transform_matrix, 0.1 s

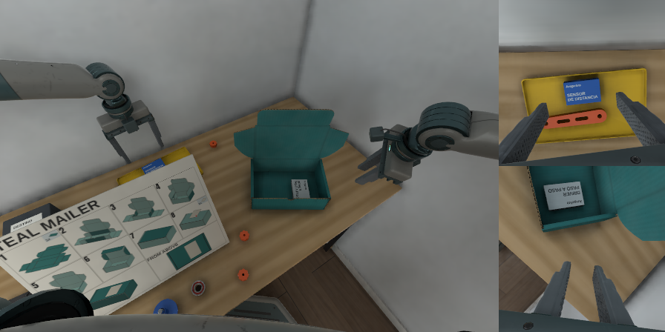R 526 -286 949, 25 12 -96, 94 -27 21, 35. L 587 402 910, 0 0 -100, 69 -72 0, 105. Base. Head 5 53. Camera 129 7 1483, 60 5 -80, 9 -100 0
right matrix: 0.229 0.940 0.252 0.526 0.957 -0.265 0.121 -0.286 0.181 0.214 -0.960 0.949; gripper: 0.035
left matrix: 0.720 0.694 -0.003 0.587 0.694 -0.720 0.001 0.402 -0.002 -0.002 -1.000 0.910; gripper: 0.105
base: 0.000 0.000 0.000
head: 0.089 0.927

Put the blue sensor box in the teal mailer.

right matrix: 0.229 0.940 0.252 0.526 0.957 -0.265 0.121 -0.286 0.181 0.213 -0.960 0.949
left matrix: 0.723 0.691 0.001 0.585 0.691 -0.723 0.001 0.401 0.001 0.000 -1.000 0.861; gripper: 0.101
